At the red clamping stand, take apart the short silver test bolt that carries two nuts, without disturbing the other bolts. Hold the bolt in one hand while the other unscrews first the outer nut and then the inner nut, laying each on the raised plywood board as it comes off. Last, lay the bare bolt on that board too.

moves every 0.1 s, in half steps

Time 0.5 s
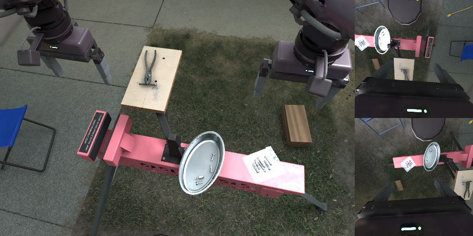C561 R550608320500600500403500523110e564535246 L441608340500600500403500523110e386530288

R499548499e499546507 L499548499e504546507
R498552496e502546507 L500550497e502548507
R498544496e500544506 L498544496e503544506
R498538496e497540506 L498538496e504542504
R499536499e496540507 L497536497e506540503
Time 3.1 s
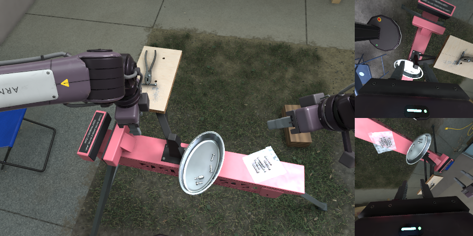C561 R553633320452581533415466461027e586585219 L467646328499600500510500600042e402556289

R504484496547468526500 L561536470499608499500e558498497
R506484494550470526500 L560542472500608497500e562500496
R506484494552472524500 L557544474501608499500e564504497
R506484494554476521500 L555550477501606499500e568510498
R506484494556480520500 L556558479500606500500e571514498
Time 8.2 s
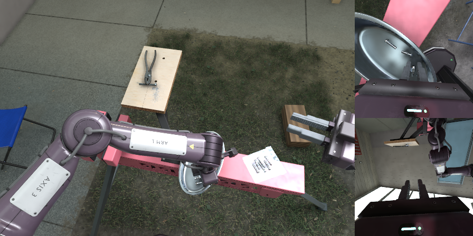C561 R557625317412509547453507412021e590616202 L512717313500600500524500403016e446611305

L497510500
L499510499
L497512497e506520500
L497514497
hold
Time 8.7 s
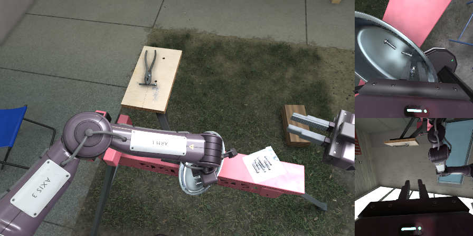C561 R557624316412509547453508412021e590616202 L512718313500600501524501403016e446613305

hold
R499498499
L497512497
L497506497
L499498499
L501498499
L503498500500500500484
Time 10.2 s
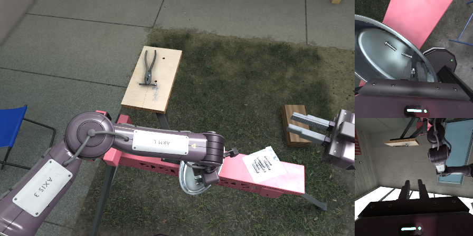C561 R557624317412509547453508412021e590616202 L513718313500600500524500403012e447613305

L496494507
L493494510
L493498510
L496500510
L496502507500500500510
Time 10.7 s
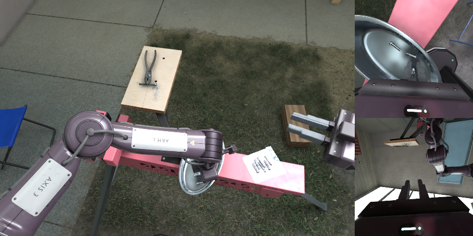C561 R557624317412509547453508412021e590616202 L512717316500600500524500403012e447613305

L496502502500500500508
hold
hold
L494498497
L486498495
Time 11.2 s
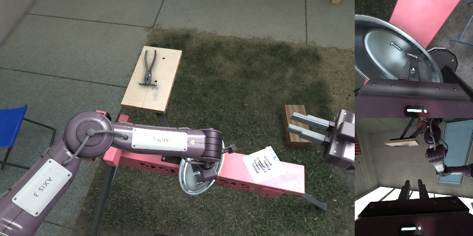C561 R557624317412509547453508412021e590616202 L512718316500600500524500403020e446613305

L476496494
L472496492
L469498492
L470500491
L474500492500500500480
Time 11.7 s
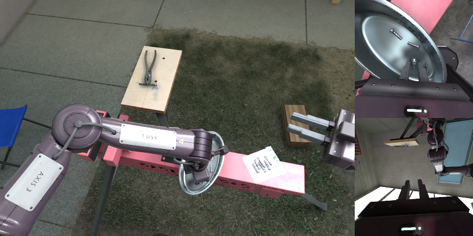C561 R557624317412509547453508412021e590616202 L505718315500600500524500403020e440612309

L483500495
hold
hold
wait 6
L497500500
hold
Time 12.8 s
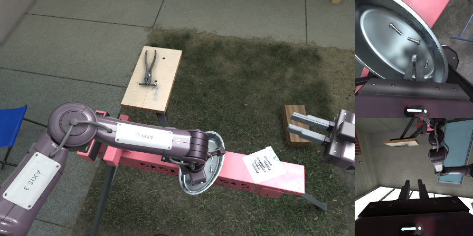C561 R557624317412509547453508412021e590616202 L503718314500600500524500403006e438612310

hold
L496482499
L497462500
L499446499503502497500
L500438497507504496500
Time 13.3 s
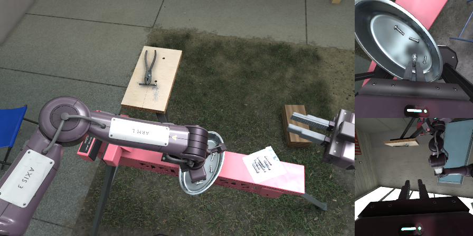C561 R557624317412509547453508412021e590616202 L503709314501600502523502403008e436607310

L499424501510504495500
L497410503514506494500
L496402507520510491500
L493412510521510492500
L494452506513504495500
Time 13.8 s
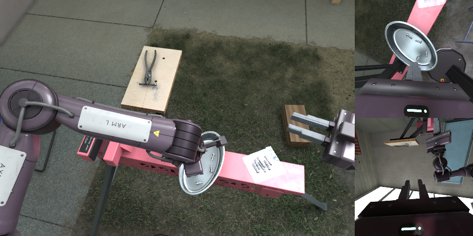C561 R557624317412509547453508412021e590616202 L502686317508598517517516403000e428592310

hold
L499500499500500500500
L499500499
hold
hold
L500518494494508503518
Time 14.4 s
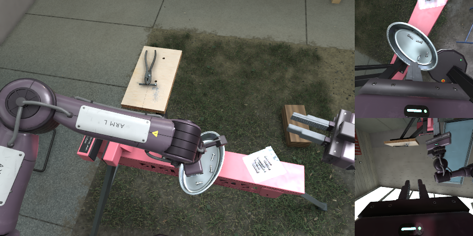C561 R557624317412509547453508412021e590616202 L503686317508598518517516403000e428591310

L504540493487516507500
L507560490485522510500
L508568491483526512500
L505562491486522509500
L503550494490514505500
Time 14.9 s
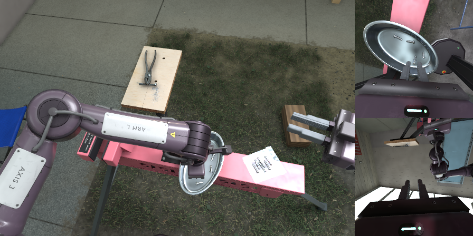C561 R557625317412509547453507412021e590616202 L505702315501600503497503400018e436600309

L500542494494508503500
L498536496497504500500
L497534497
L499530499
L499518499
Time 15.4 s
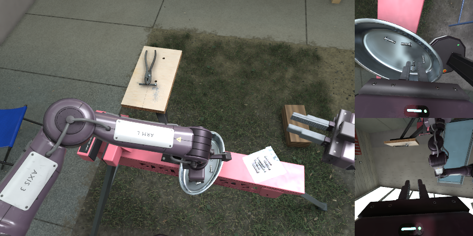C561 R557624317412509547453508412021e590616202 L505712314500600500493500400018e439607309

hold
hold
hold
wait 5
L499496499
hold
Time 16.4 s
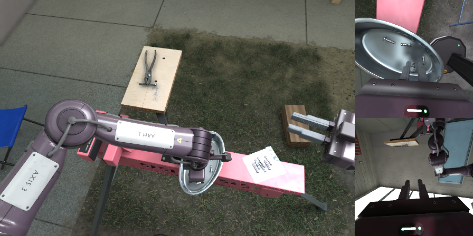C561 R557624317412509547453508412021e590616202 L505713314500600500493500400018e439607309

hold
hold
L496508499500502500500
L493514499
L496516499500502500500
L496512499
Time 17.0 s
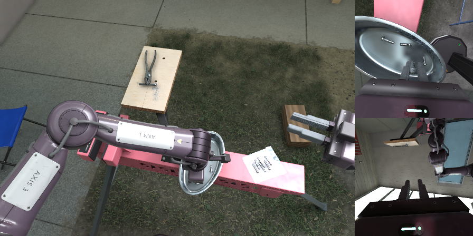C561 R557624317412509547453508412021e590616202 L505715314500600500492500400018e440609309

L497512497
L497512497
hold
hold
hold
L497498500500500500482
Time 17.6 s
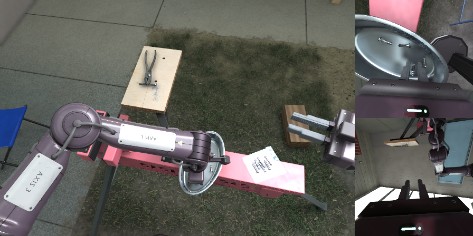C561 R557624317412509547453508412021e590616202 L505718314500600500492500400018e440610309

hold
hold
hold
hold
hold
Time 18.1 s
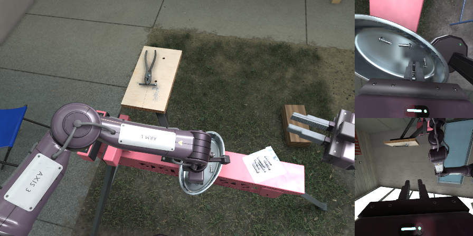C561 R557624317412509547453508412021e590616202 L505718314500600500492500400006e440610308

hold
hold
L497478497
L497456497501498499500
L497440500506492497500
L500430500507484496500
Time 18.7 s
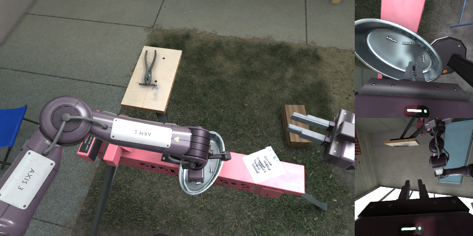C561 R557624317412509547453508412021e590616202 L505708314502600503496503400006e438605309

L499414501510474493500
L499400504512466487500
L495392509515456478500
L489394514516448471500
L485408522515442461500e424468508
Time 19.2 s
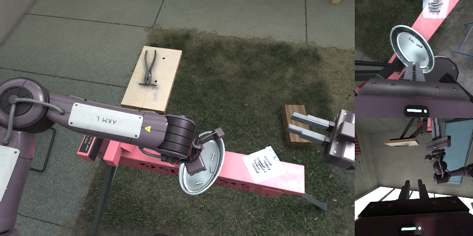C561 R557624317412509547453508412021e590616202 L504680317517597520537512408006e424593311

L482420527513438454500
L480426530514438453500
R494498497 L478428529514438453500
R476500508 L478426529513438452500
R454504520 L477426530513438452500
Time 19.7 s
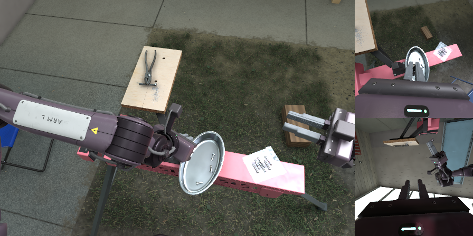C561 R553625318412509547454508412021e591615202 L499660326538579549584492446006e404589312

R432506532 L475430535510440449500
R418506540 L474434539506444442500
R411506545 L474442542502450433500e448510497
R406506546 L477452544501458429500e436526497
R408506545 L481460546501468426500e424548496
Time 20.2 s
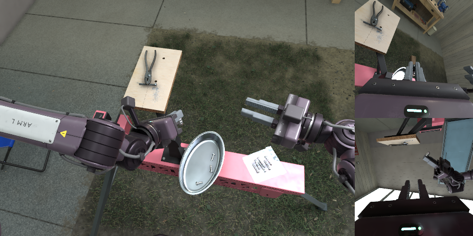C561 R531627331412509547454507412021e591603215 L493644338549550571579441487006e391590311

R409506543 L483464544499474425500e413556490
R422504539 L484470540500480434500e418564485
R433504533e483474567 L484474534499484443500e432562482
R439504530e480476564 L484476532499484446500
R444504527e479480560 L485474530500486448500
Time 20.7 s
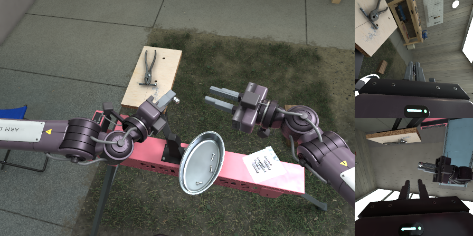C561 R511629341412509547454508412021e587595233 L489637349555520581534406500006e372604307

R450502524e477480556 L485474530501486449500
R451504523 L485476530500484450500
R448504525 L485476530502484452500
R447504527 L485480527502488458500
R450502524 L492488514501494476500
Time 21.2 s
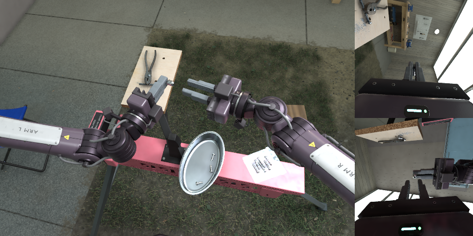C561 R497630349412509547454507412021e581592247 L485632357548499588492400503006e377600309

R455502518 L496494502
R473500508 L498496496501498499500
hold
hold
hold
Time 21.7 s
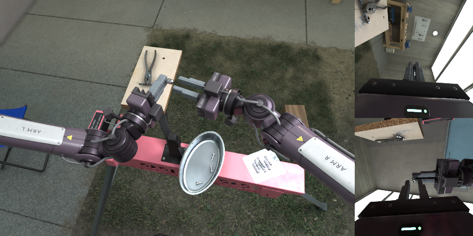C561 R493631351412509547453508412021e579592252 L485631357547498588491400502006e379599309

hold
L497500497
hold
hold
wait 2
R500498500
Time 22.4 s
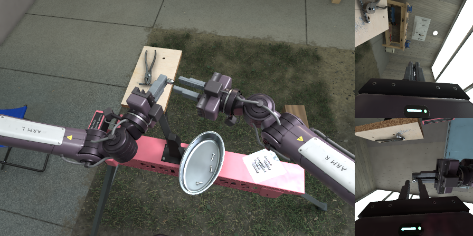C561 R493631351412509547453508412021e579592252 L485631357547498588491400502006e379599309

L498500496
hold
R500500497
hold
hold
R496498499
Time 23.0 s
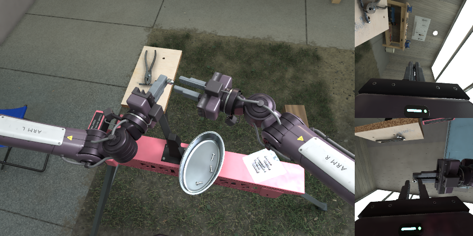C561 R493631351412509547453508412021e579592252 L485631357547498588491400502006e379599309

R490498502
R487498502
R487500502
R487500502
R487498502
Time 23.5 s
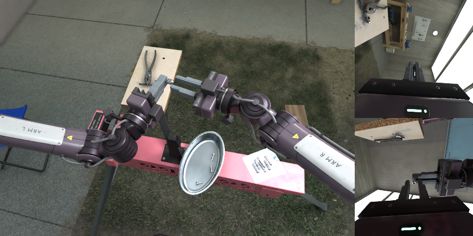C561 R490631352412509547454508412021e578592254 L485631357547498588491400502006e379599309

R490498502
hold
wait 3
R500498497500500500479
hold
hold
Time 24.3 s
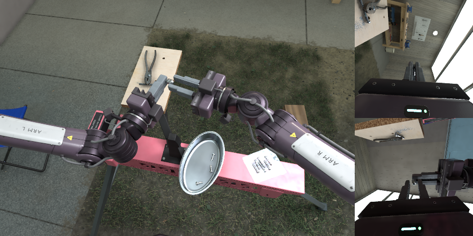C561 R490631353412509547453507412021e577592254 L485631357547498588491400502006e379599309

hold
R499498499
hold
hold
hold
L498500496500500500516
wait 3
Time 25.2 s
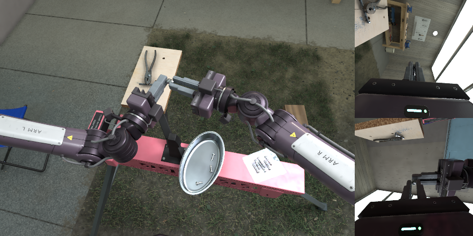C561 R489631353412509547454507412013e577592254 L485631357547498588491400502007e379599309

hold
hold
L494498497503502503500
L473500499512510514500e460510484
L459502500523518528500e431528471
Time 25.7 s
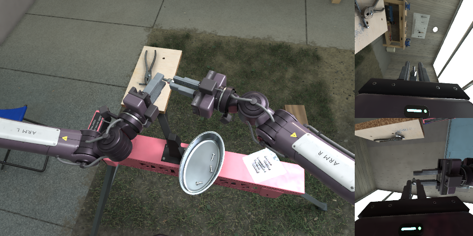C561 R490631353412509547453507412013e577592254 L482632357551496586499400496022e376599308

R497498494499498499500 L465502500541522536500e434548473
R500498492496498502500 L484500496553526540500e447554477
R511498483492498506500 L501498487559528542500e453554474
R520496470486498509500 L511494474561526546500e457544470
R529492458479496513500e516502471 L519492460561522546500e471522478
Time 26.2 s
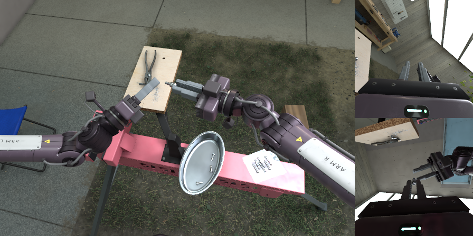C561 R492630348411508545455497411013e579593251 L480631354574483565530422445022e360612300

R533492448474492516500e515496470 L525490447561522546500e480504484
R537490441469490518500e516496466 L530490440562520548500e487494488
R541492437465490519500e517498459 L534490435563518546500
R542490432462490519500e521508451 L538488431566518541500
R543490431462488519500e525520444 L541488428570518536500e506490506
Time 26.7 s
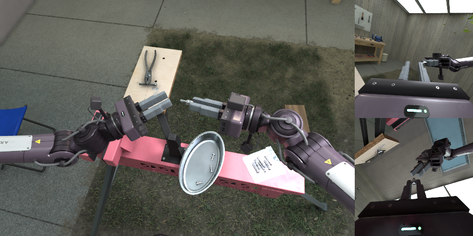C561 R503628332406505535466461414013e585592238 L489629337591486540538484409022e357610297

R545492432462488519500e524526443 L542490427572520532500e510496507
R542492435462490517500 L539490430571520526500e517486514
R537492441465490514500 L536488435573522519500
R531492447469490512500 L534490444573524516500
R526494458476492511500 L529494455573526516500
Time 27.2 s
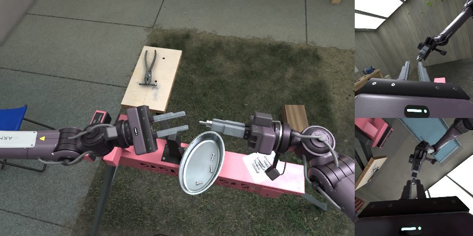C561 R514626316403501526481432429013e590599221 L500626320599489511515554417022e361606300

R518496470483494506500 L522494465570528517500
R508496480489496503500 L516496477570532514500e526458511
R503496489 L512498487565532510500e534458513
L518498492554528504500
L521498492540522499500
